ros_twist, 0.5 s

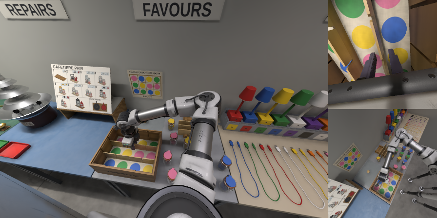R 516 301 812, 0 -1 -100, 99 17 0, 28. Base. Camera 249 26 1414, 70 23 -67, 31 -95 0

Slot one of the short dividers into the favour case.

twist: {linear: {x: 0.009, y: -0.011, z: 0.138}, angular: {x: 0.00, y: 0.00, z: 0.00}}
gripper: {position: 0.028}
cmd_vel: {linear: {x: 0.000, y: 0.000}, angular: {z: 0.000}}
